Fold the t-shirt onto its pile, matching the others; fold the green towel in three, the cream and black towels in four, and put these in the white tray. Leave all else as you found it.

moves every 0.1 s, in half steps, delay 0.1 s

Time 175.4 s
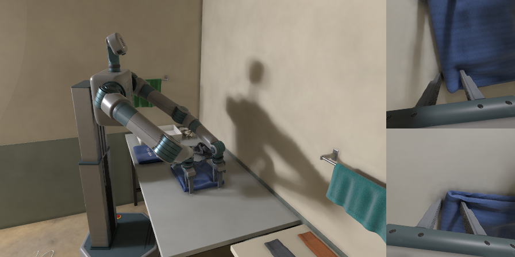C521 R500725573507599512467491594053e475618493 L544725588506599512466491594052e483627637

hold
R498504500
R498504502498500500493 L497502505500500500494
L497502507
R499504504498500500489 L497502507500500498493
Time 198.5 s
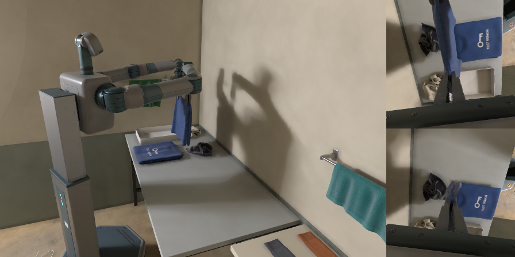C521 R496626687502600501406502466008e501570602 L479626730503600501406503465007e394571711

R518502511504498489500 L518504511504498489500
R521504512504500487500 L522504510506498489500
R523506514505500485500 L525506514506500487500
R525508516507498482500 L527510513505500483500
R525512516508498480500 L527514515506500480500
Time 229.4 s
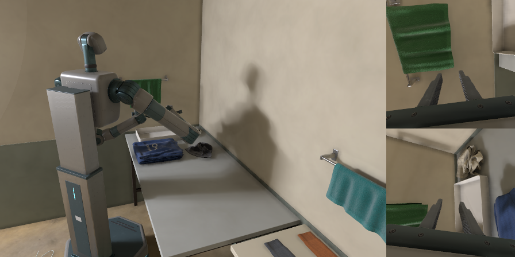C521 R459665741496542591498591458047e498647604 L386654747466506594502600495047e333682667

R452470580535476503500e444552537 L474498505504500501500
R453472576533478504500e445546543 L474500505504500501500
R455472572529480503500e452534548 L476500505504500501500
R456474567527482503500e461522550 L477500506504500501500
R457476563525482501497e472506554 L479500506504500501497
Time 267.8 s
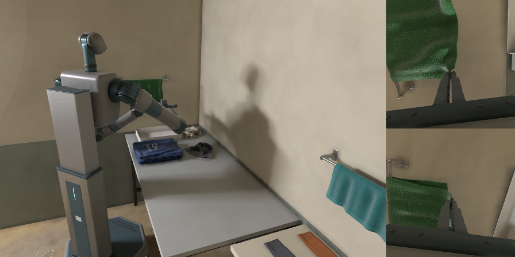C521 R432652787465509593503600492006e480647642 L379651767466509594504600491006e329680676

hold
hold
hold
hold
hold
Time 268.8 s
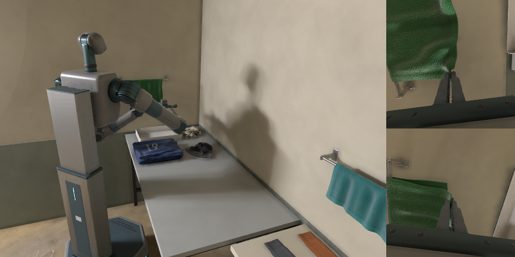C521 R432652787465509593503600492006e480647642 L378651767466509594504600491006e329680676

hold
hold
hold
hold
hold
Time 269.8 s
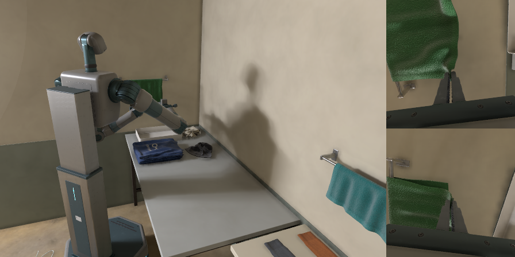C521 R433651786465509593503600492006e480647642 L379650767466509594504600491006e329680676

R506458477496500499500 L506462477496498499500
R509448472493500497500 L507452472496498499500
R510436469493500497500 L508440468493498497500
R510426469493500497500 L508430466493500497500e560488482
R508418470493500497500 L506422466493500497500e569484479
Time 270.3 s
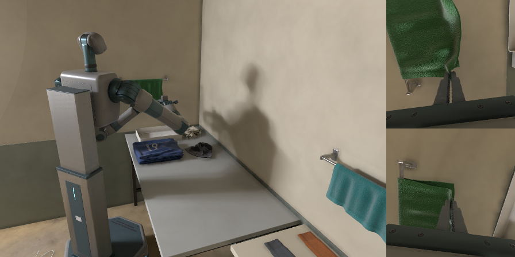C521 R435641781465513593504599488006e484646638 L380641761466513593504599488006e337678675

R507414474491500498500 L505416471493500497500e567478497
R508412476491500496500 L503414473493498497500e561468519
R506414480491500496500 L502418477493500497500e555464532
R505418483493500497500 L501422482493500497500e547462542
R501428485493500497500 L499432484493500497500e542464541
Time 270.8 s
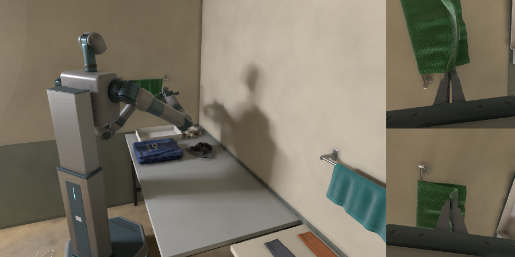C521 R437626777466518592506598483006e489639639 L382626756466518592506598484006e348674676

R500438490 L498438488
R498448492496500499500 L496450491496500499500
R499460494496500499500 L495460493
R497470496 L495472495
R497478496 L495478497
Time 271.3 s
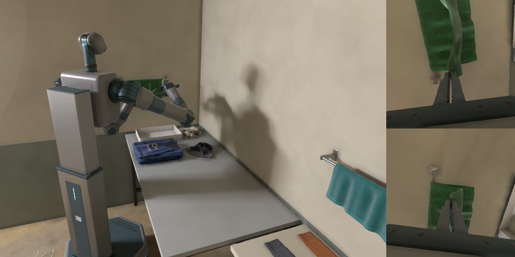C521 R438614775466522591507597479006e492631642 L382614754466522592507598480006e356667682

hold
hold
R496496499
hold
hold
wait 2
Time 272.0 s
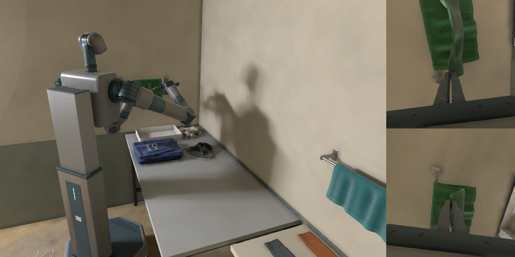C521 R438612775466523591507597478006e493630643 L382612754466522592507598480006e357666682

L494498499
R496498499
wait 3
R496494499 L498496498
R496482499e503478504 L498484498e503482504
R496464499e503462504 L498466498e503464504
R498446498e503446504 L496446499e505448505
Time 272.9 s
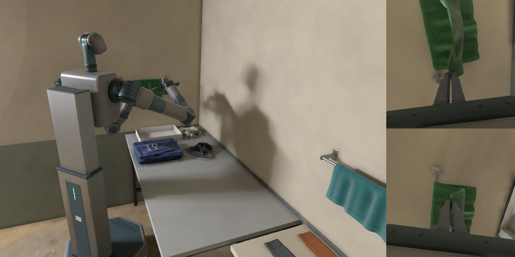C521 R438611775466523591507597478006e493628643 L382611754466522592507598480006e357665683

R495434497e501440506 L496436499e509438506
R495436497e501440506 L496438499e507440505
R496442499e499444504 L496442499e505442503
R498446500e498444502 L496446499e502444502
R498446500e498446502 L496446499e500444502
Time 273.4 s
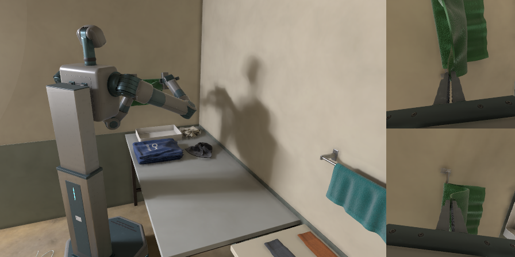C521 R438600775466523591507597478006e493619643 L382600754466522592507598480006e358656683

R496444499e498446502 L498446498e500444502
R495448497e498448500 L498450498e498446500
R495460497e496454499 L496460499e493452497
L496476499e493468497
Le496484499
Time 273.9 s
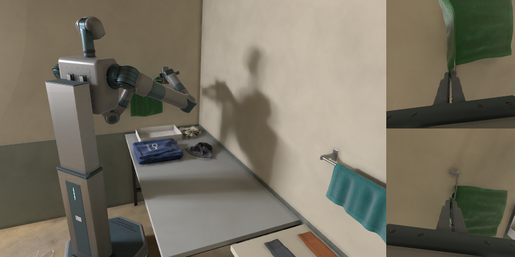C521 R438590775466523591507597478006e493609643 L382590754466522592507598480006e357645683

R498496498
hold
hold
hold
hold
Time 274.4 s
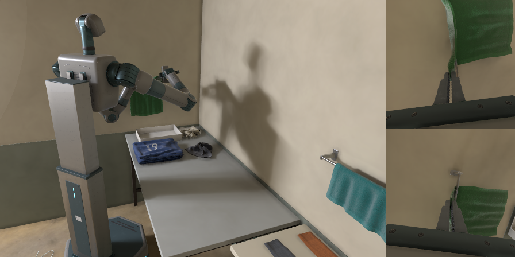C521 R438589775466523591507597478006e493607643 L382589754466522592507598480006e356644682

hold
hold
hold
hold
hold
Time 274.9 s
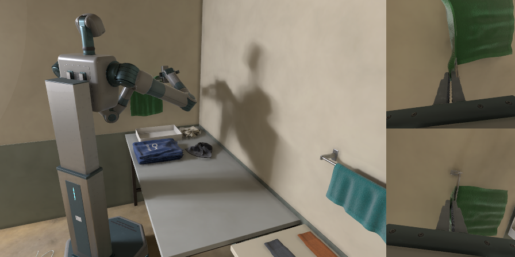C521 R438589775466523591507597478006e493607643 L382589754466522592507598480006e356644682

hold
hold
hold
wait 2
Le496492519
Le488488533
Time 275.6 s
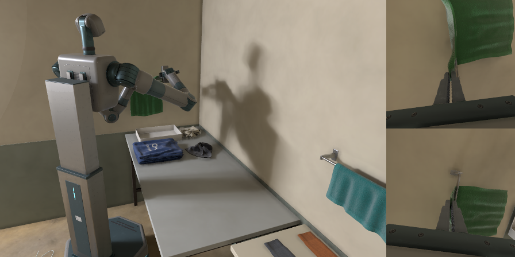C521 R438589775466523591507597478006e493607643 L382589754466522592507598480006e356644682

Le486488535
Le490488531
Le489490529
hold
hold
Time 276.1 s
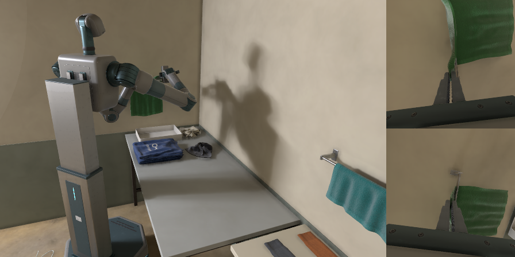C521 R438589775466523591507597478006e493607643 L382589754466522592507598480006e355643684

hold
hold
hold
B499499500
B495495500
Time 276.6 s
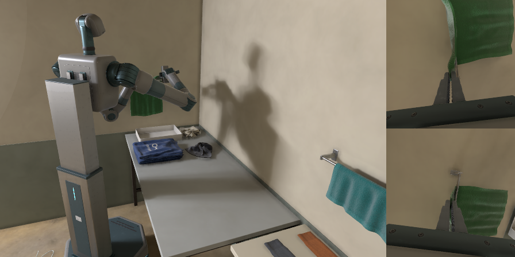C521 R438589775466523591507597478006e493607643 L382589754466522592507598480006e354643686

B488488500
L498496492500500500500 B480481500
B472474500
B465468499
B460463499
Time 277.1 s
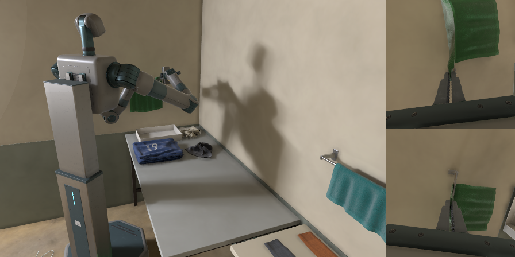C521 R441589763466523591508597478006e497607632 L385589742466522592507598479006e358643676

B457459499
B455456499
B453455499
B452455500
B453456500
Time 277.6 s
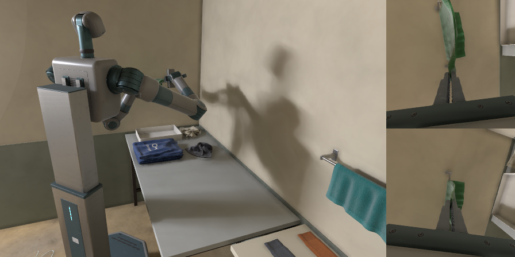C521 R453589729467523591507597478006e507607600 L397589708467522592507598479006e368643644

B455458499
B459461499
B464465499
R495500505 B469470500
B475477500
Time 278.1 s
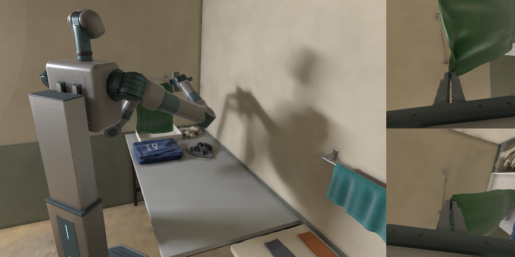C521 R463589698467523592507597478006e516607569 L407589678467522592507598480006e378643613

B483484500
B491492499
hold
hold
hold
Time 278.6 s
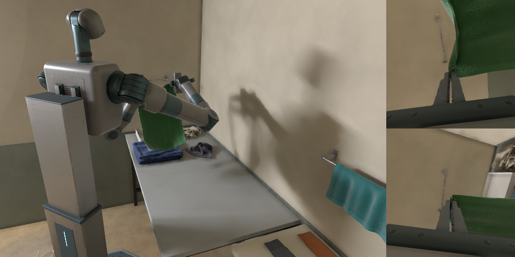C521 R465589691467523592507597478006e519607558 L409589670467522592507598479006e381643603

hold
hold
hold
hold
hold
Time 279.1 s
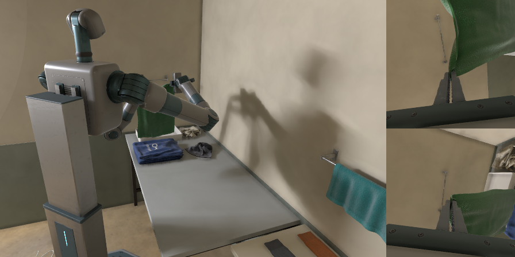C521 R466589690467523592507597478006e520607558 L409589670467522592507598479006e381643603

hold
hold
hold
hold
hold
